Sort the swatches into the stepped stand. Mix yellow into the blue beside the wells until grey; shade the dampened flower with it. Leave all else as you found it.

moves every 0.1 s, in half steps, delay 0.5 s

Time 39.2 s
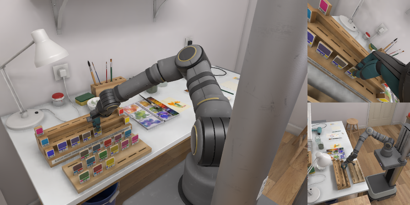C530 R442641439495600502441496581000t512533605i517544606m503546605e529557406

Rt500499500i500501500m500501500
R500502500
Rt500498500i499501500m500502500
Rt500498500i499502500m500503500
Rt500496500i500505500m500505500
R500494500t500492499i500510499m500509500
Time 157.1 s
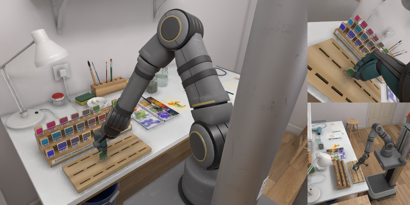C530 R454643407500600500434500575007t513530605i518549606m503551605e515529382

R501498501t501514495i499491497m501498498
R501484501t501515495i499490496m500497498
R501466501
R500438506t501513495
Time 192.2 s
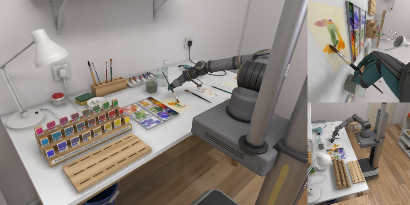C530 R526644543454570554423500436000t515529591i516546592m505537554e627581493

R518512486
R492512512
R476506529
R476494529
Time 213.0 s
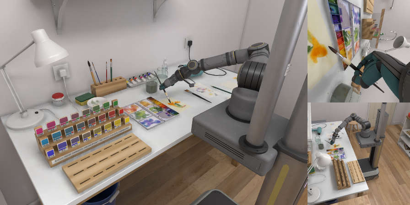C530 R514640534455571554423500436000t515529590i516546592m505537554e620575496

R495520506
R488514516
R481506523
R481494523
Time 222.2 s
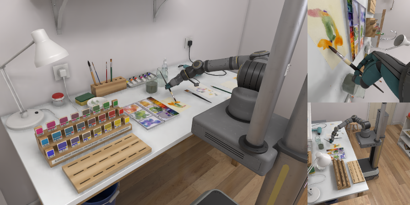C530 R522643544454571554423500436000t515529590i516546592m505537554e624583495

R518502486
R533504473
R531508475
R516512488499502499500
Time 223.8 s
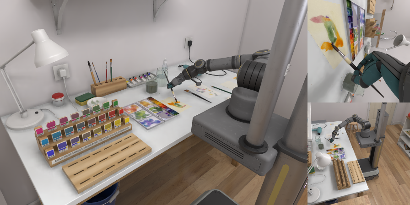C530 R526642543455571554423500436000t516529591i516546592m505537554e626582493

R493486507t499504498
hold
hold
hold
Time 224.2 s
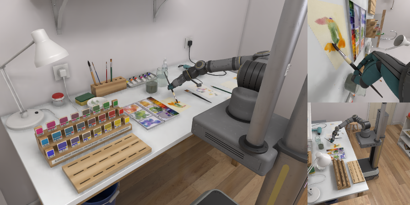C530 R526643544455571554423500436000t516529591i516546592m505537554e626583493

hold
R492478488501500501500
R483460468e510472495
R468460438504498504500
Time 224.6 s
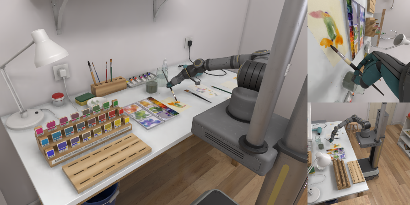C530 R525642545455571554423500436000t515529591i516546592m505537554e624582494

R454474411507498504500
R444488392510498507500
R441494384509498508500
R441496381509498508500
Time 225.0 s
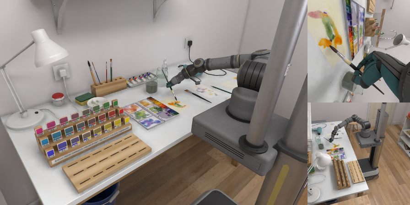C530 R524640544455571555423500436000t515529591i516546592m505537554e625582494

R441500384509498508500
R444516395507498507500
R452530416e407454515
R468534446
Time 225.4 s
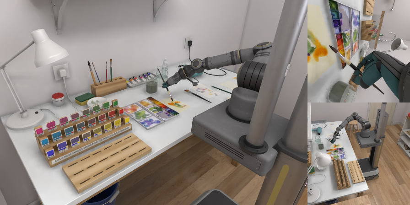C530 R517636530453567557423501436000t515529591i516546592m505537554e625574494

R483528471
R495518476
R503508470
R517502470
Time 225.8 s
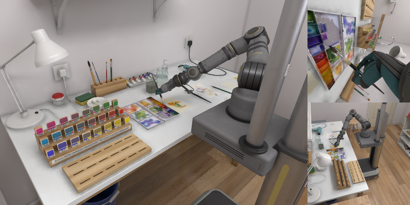C530 R507637512449562560424500435000t515529591i516546592m505537554e613558496

R527500479
R526500505
R515496525
R509476538
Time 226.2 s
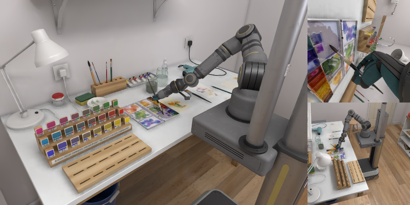C530 R504641506449561560424500435000t515529591i516546592m505537554e604557498

R512458543
R528460564496500496500
R549476588493500493500
R564492610491502492500
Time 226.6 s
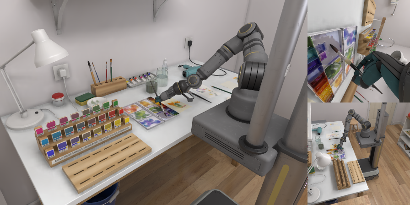C530 R508641503449561560424500435000t515529590i516546592m505537554e606555497

R572500620491502492500e590616476
R572504620490502493500
R567506613490502493500
R559510595
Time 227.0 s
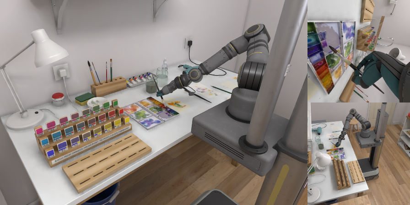C530 R510636511449563559424500435000t515529590i516546592m505537554e613556495

R550514576496502496500
R538518551
R524516533
R512512516
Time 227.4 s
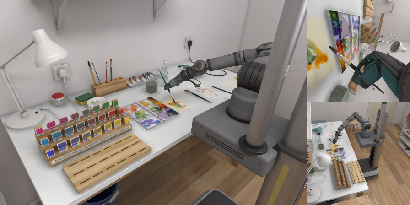C530 R521636530453568556424500435000t515529590i516546592m505537554e628573492

hold
hold
hold
hold
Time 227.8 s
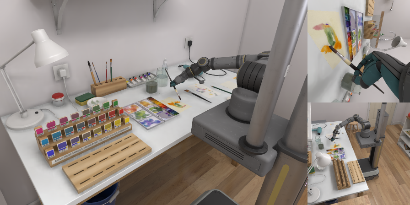C530 R530638542455570555423500436000t515529590i516546592m505537554e630582491

R493508496
R488516492
R485522492
R487522499
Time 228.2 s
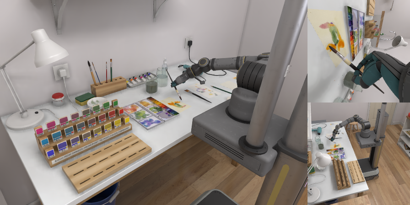C530 R531640543455571555423500436000t515529590i516546592m505537554e630584490

R484516512499498499500
R480506522
R480494522
R489486515500500500500
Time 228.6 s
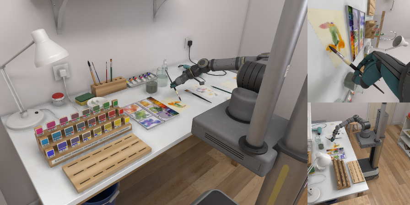C530 R530641543455571555423500436000t515529590i516546592m505537554e630584491

R508486500
R522494488
R522504488
R511512494
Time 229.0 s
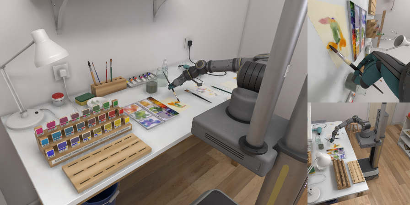C530 R527643545455571554424500435000t515529590i516546592m505537554e627586492

R500512503
R495506506
R493494507
R496486502
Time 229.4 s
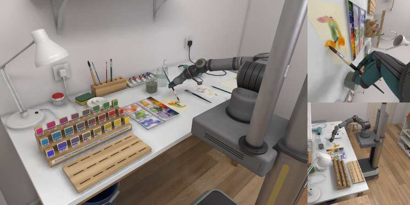C530 R528642545455571554423500436000t515529590i516546592m505537554e627585493

R506484476
R517490443
R528496420
R527504414
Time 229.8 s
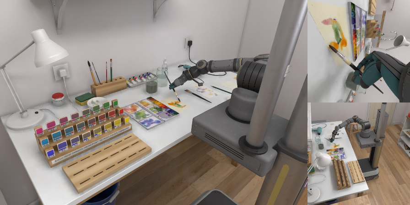C530 R528643545455571554424500436000t515529590i516546592m505537554e628586492

R519510438
R506514470
R488512508
R470508532
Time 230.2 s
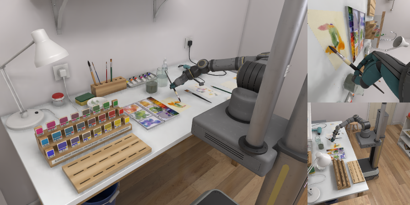C530 R530641540455571554423500436000t515529590i516546592m505537554e630583491

R458502549
R454500553
R454500556
R457498553
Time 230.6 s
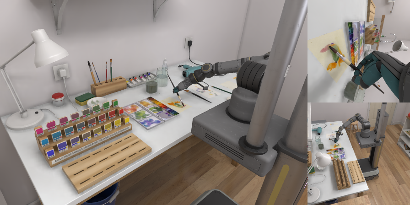C530 R533643531455571554423500436000t515529590i516546592m505537554e636580486

R468492538
R484484518
R512484481
R539488449
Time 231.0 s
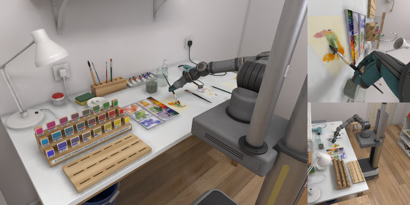C530 R526644538455571554424500435000t515529590i516546592m505537554e630583491

R556496424
R557502420
R541510440
R520516472
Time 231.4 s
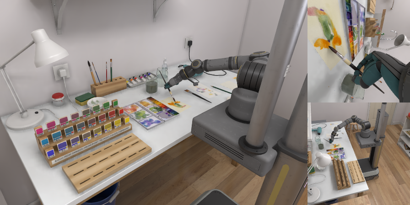C530 R521642544455571554424500435000t515529590i516546592m505537554e623584495

R493514507
R473508532
R462502544
R458500549
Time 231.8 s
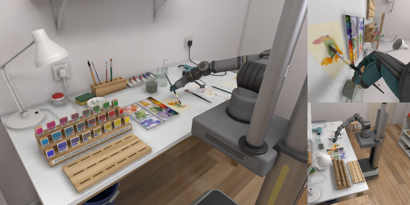C530 R530641532455571554423500436000t515529590i516546592m505537554e632580489

R457500550e456522527
R458498549
R469492537
R483486522
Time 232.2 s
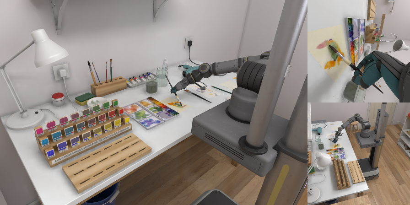C530 R529643533455571554424500436000t515529590i516546592m505537554e633581489

R493486510
R497490503
hold
hold
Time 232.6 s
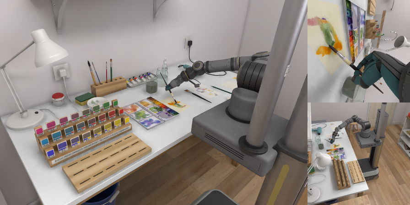C530 R522643541455571554424500435000t515529590i516546592m505537554e625584494

hold
R521498471
R541498443501502501500
R559500421
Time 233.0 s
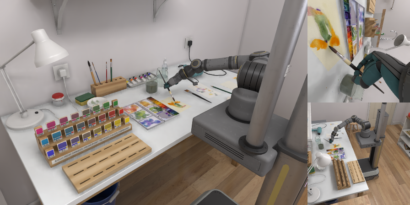C530 R521642543455571554424500436000t515529590i516546592m505537554e623584495

R559504418
R541512440
R517516472
R489512509
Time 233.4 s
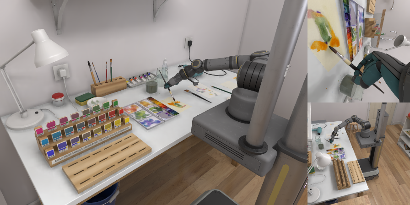C530 R522641541455571554423500436000t515529590i516546592m505537554e624583495

R468508538
R456502554
R450500560
R449498562
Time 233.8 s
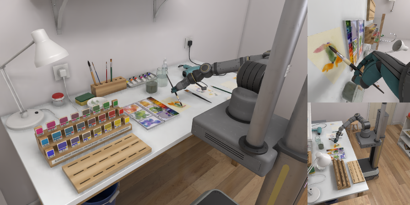C530 R531642529455570555423500436000t515529590i516546592m505537554e634579487

R452498559
R462492544500500500500
R481486521
R513484480
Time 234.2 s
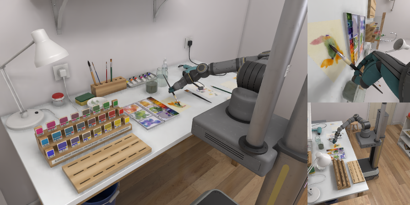C530 R526644535455570555423500436000t515529590i516546592m505537554e631581490

R541488443
R563496417
R565502411
R547510434
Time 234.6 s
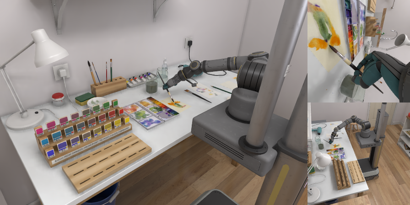C530 R519643544455571554423500436000t515529590i516546592m505537554e622585495

R520516469
R491514510
R468508538
R456502554
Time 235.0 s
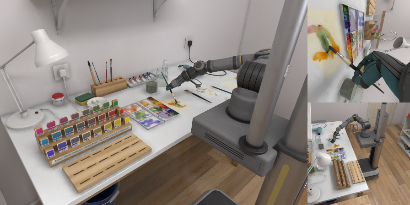C530 R525641535455570555423500436000t515529590i516546592m505537554e628581492

R449500559
R449498562
R452498559
R464492543
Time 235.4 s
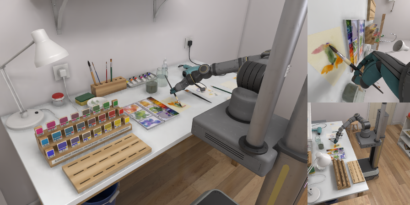C530 R528643530455570555423500436000t515529590i516546592m505537554e633579488

R482486519
R513484480
R541488443e557478471
R563496417
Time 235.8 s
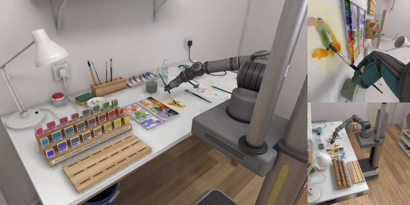C530 R520644540455571554423500436000t515529590i516546592m505537554e625583494

R567502409
R547510434
R523514466
R497512500
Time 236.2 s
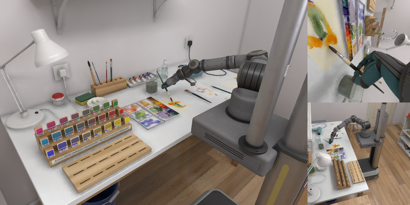C530 R518642542455571555423500436000t515529590i516546592m505537554e621583496

R484506518
R481496521
R488488516
R493486507
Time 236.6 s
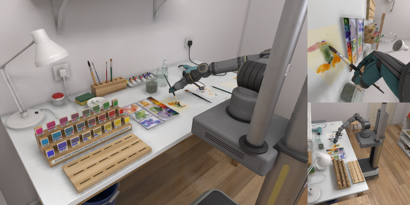C530 R528642529455570555423500436000t515529590i516546592m505537554e632579489

hold
R499496501
hold
hold
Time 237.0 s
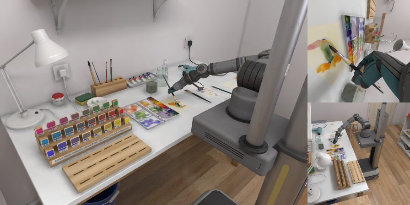C530 R526643531455571555423500436000t515529590i516546592m505537554e631580490

hold
R477482498503500503500
R452468496506500505500
R416464494512498511500
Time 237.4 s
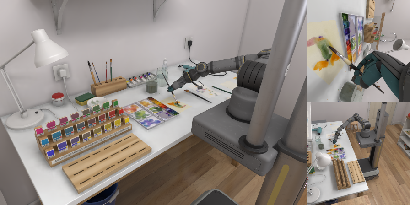C530 R525642532455570555423500436000t515529590i516546592m505537554e630579491

R391474492515498514500
R386484494516498515500
R396488492515498514500
R423492495510498509500
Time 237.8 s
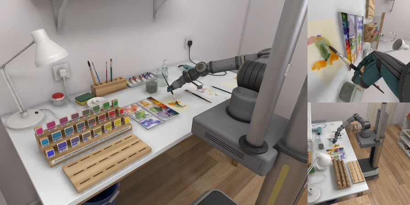C530 R524640532454570555423500436000t515529590i516546592m505537554e630579491

R447494495507500507500
R473498497504500504500
R487498499
hold
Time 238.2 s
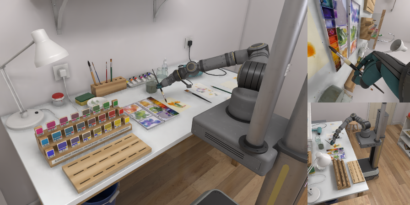C530 R507636531449562560424500435000t515529590i516546592m505537554e620576497

hold
hold
R500510500
R500520500
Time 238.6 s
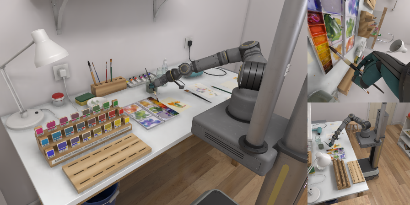C530 R499635530447558562424500435000t515529590i516546592m505537554e611574500

R500526500
R501524501
R510516507
R518508513
